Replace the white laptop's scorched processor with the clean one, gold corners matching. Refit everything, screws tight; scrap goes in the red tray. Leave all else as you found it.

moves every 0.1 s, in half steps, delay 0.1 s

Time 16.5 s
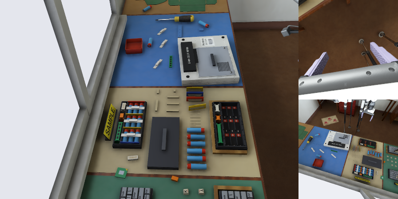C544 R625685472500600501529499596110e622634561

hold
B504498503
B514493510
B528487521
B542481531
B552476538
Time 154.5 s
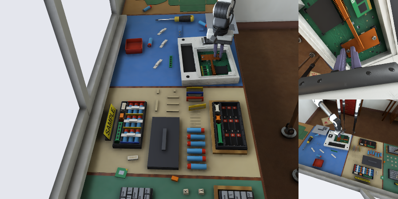C544 R566721550500600500404500528009e610619615

R500498500500404500500
R500498500500376500500
R500498500502370501500
R500498500502368501500
R500498500502368501500
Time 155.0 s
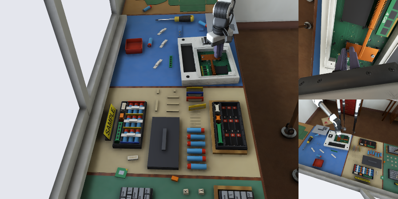C544 R566721550500600500423500437008e610620615

R500498500500368500500
R500498500500368500500
R502498501503368500500
R502498501502370501500
R502498501502370501500
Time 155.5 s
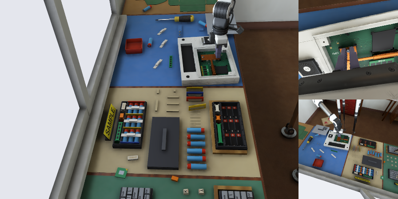C544 R566721550500600500524500403008e611620615

R502498501500368500500
R502498501503368500500
R502498501503368500500
R500498503503368500500e502506504
R500498503500370500500
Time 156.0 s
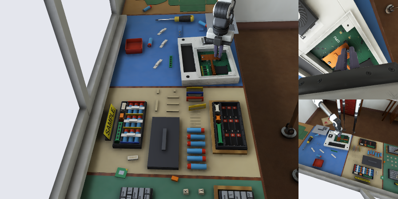C544 R566721550500600500598500480008e611621615

R500498503500370500500
R500498503502368501500
R500498503503368500500
R499498502503370500500
R499498502502370501500
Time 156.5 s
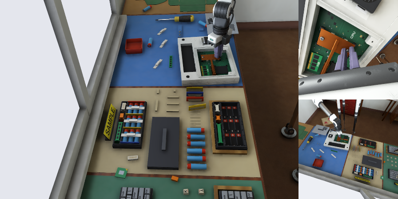C544 R566721550500600500561500580008e611622616

R499498502502368501500
R499498502502368501500
R499498502502368501500
R499498502502368501500
R499498502502378501500
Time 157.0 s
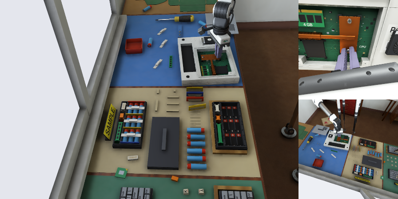C544 R566721550500600500454500589008e611622616

R499498502502420501500
R499498502502466501500
R499498502500492500500
hold
hold
